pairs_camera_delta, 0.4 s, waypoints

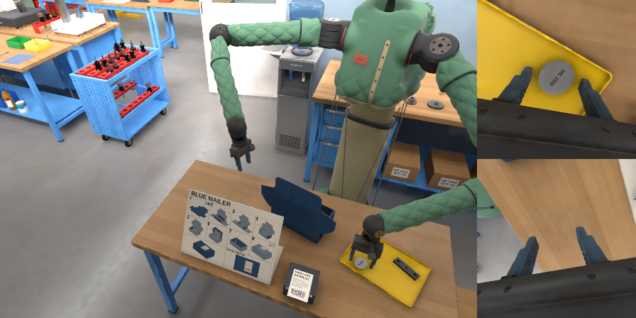R 28 27 1477, 16 81 57, -61 54 -58, 58. L 516 430 1291, -3 83 55, -88 -28 38, 72. Base. Camera 1212, -4 -76 -65

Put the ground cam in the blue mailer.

R: position x=+0 y=+0 z=+0 | L: position x=+0 y=+6 z=+5 rotation rx=-0.1 ry=+0.0 rz=+0.1 | base forward=+0 left=+0 turn_left=+0.0
